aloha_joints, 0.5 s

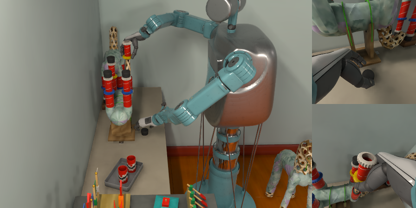R joints 95 56 -81 118 54 -79 107, 540 -220 451, 27 37 -89, 82 -57 1, 46, tips 15 14 124, 21 75 126, 4 76 125. L joints 51 1 -104 63 -7 -40 137, 452 -119 51, 7 -57 -82, -99 -12 0, 55, tips 15 -12 125, 22 -82 126, 4 -82 126. Torso joints 368. Base. Camera 411 1487 1133, -1 -87 -50, -100 1 0
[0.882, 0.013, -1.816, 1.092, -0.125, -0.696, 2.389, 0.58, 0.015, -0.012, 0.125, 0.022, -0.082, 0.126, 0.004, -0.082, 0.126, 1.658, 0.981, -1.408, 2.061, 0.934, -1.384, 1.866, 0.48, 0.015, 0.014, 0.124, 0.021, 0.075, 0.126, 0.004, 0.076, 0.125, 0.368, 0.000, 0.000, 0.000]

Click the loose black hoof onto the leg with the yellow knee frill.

[0.809, -0.042, -1.767, 0.939, -0.204, -0.605, 2.387, 0.48, 0.015, -0.016, 0.125, 0.022, -0.077, 0.126, 0.004, -0.077, 0.125, 1.611, 0.991, -1.426, 2.075, 0.882, -1.354, 1.890, 0.33, 0.015, 0.025, 0.123, 0.021, 0.069, 0.125, 0.004, 0.072, 0.124, 0.369, 0.000, 0.000, 0.000]
